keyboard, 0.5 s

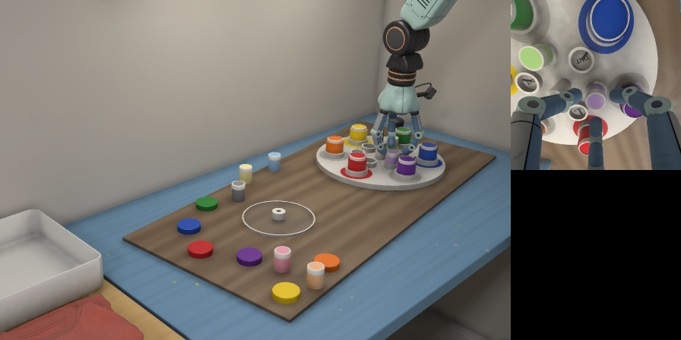R 321 555 1381, -1 100 0, -3 0 -100, 40, tips 0 -28 147, 25 14 146, -24 14 146. Base. Camera 628, 1 41 91, 100 -1 0

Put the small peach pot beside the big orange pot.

> a39 r17 s86 e7 z2 thumb 0 -1 0 index 1 1 1 middle -1 1 1
